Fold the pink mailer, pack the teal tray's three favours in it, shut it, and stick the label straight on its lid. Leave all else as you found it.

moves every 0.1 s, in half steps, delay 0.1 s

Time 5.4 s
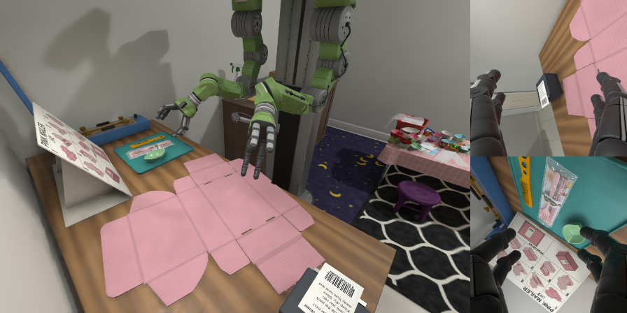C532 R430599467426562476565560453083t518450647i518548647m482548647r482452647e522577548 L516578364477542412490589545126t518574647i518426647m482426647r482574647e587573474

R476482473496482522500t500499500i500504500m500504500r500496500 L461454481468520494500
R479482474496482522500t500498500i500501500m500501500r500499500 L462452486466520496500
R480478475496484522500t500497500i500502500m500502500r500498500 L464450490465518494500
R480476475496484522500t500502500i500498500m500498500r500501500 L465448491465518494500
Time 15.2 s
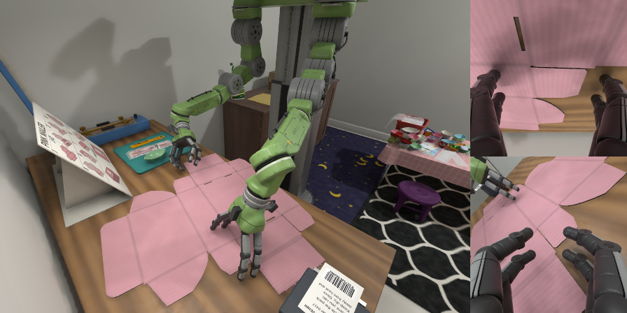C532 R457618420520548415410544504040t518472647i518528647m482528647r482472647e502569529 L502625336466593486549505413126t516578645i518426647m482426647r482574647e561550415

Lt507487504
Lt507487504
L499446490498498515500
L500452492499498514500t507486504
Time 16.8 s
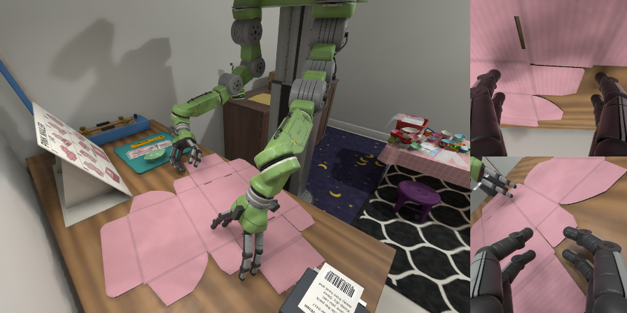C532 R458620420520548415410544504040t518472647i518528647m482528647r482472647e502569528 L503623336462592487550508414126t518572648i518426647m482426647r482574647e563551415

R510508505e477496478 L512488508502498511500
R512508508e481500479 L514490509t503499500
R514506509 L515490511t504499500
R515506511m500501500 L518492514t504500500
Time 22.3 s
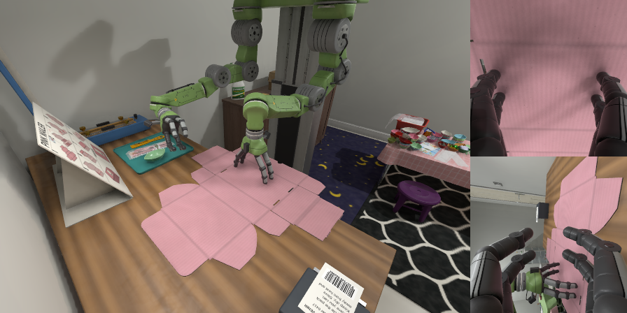C532 R455593419547525415473596513040t518472647i518528647m482528647r482472647e488558521 L521625419500600501571500430126t519574647i518426647m482426647r482574647e584569471

R486500502 L483502502 B492509500
R486500502 L483502502 B491509500
R487500504 L486502502 B492507500
R491500505 L490502504 B495505500
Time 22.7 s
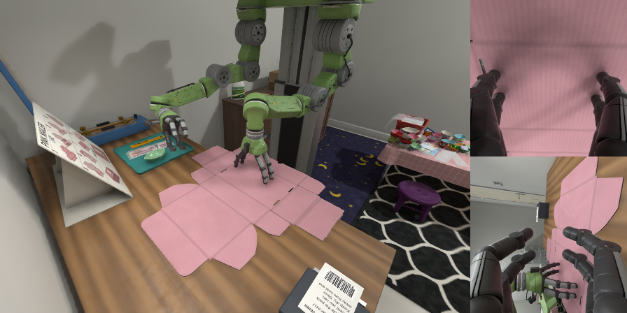C532 R455593418547525415473596513040t518472647i518528647m482528647r482472647e489557519 L521625419500600501571500430126t519574647i518426647m482426647r482574647e585569469

hold
hold
hold
hold
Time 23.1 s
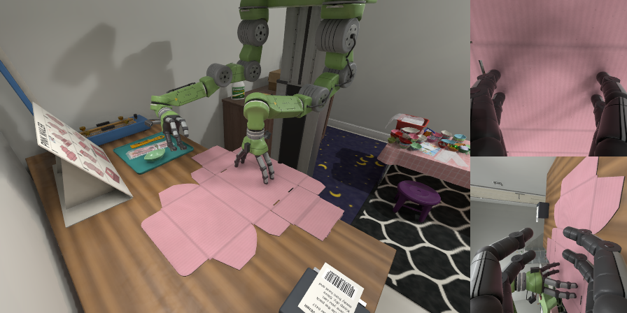C532 R455593418547525415473596513040t518472647i518528647m482528647r482472647e489556519 L522625419500600501571501430126t519574647i518426647m482426647r482574647e586569469

hold
hold
hold
hold
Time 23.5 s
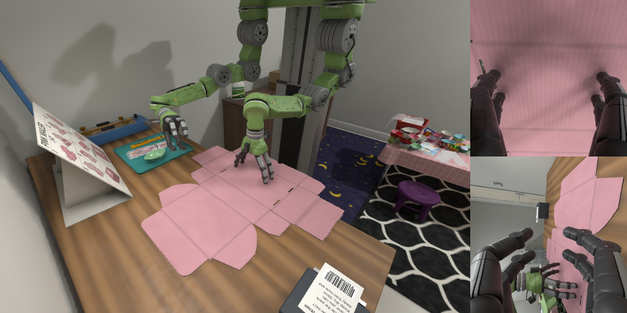C532 R455592419547525415473595513040t518472647i518528647m482528647r482472647e489556519 L521625419500600501571501430126t519574647i518426647m482426647r482574647e586569469

hold
L504500504500498500500
R504500504e473506476 L508500512499496501500
Re473508476 L521498526488498511500e481504485
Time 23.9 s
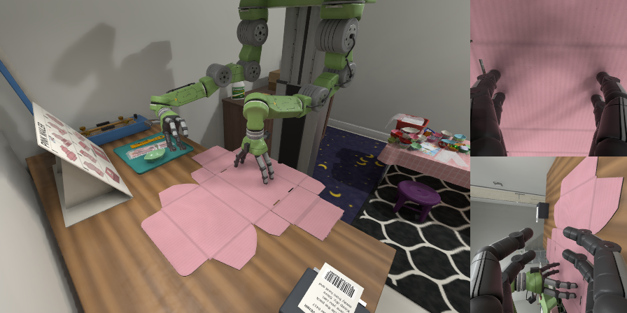C532 R455593418547525415473596513040t518472647i518528647m482528647r482472647e489556519 L521625419500600501572501430126t519574647i518426647m482426647r482574647e586569469

L534498537477500519500
L534502534472500526500
R510506505 L524512524473500524500
R510538493 L512522510478500520500
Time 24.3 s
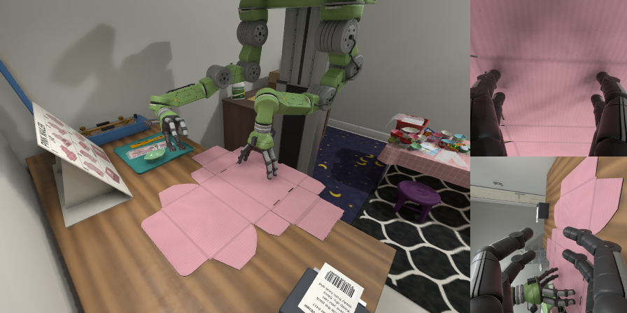C532 R455592418547525415473596513040t518472647i518528647m482528647r482472647e489558519 L526624424488599488573500431126t519574647i518426647m482426647r482574647e599572479

R511572482500498500500 L505526506482500516500
R507582478 L503522503490500509500
R504572480 Lt499500500
R509552478
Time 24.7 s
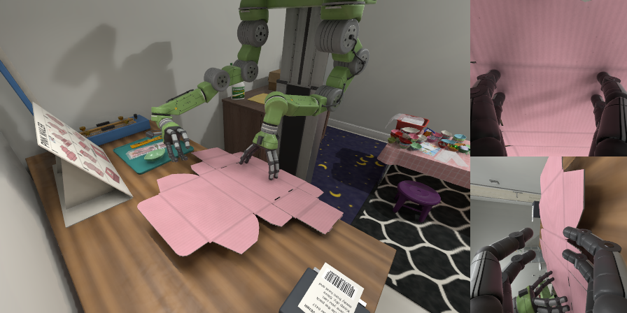C532 R456605415549524416474596512040t518472647i518528647m482528646r482472647e485561515 L527627425477594475573500431126t519574647i518426647m482426647r482574647e609575485

R521534473
R534516466
R540504461
R543498458
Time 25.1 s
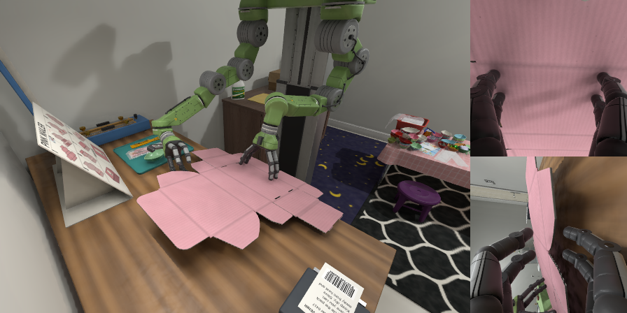C532 R458614407549524416474596512040t518472647i518528647m482528646r482472647e482562508 L527627425476594475573500431126t518574646i518426646m482426647r482574647e609575485

R544492460
R538482468
R531474477
R519474491 Li500501500
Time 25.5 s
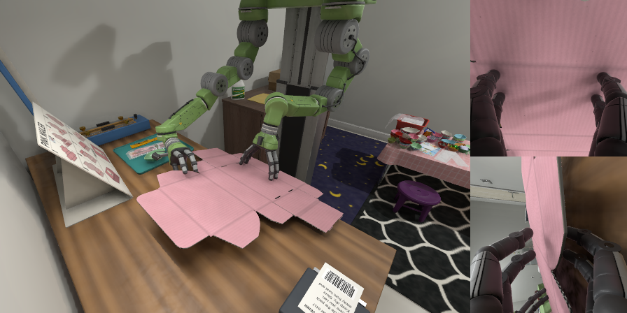C532 R465615397549525416474596513040t518472647i518528647m482528646r482472647e485562502 L527627425476594475573500431126t518574646i518425646m482426647r482574647e609575485

hold
Li500501501
hold
R496440496491500508500e476468473 L501502501499500501500t500496500i500505501m500503500r500497500e471508480
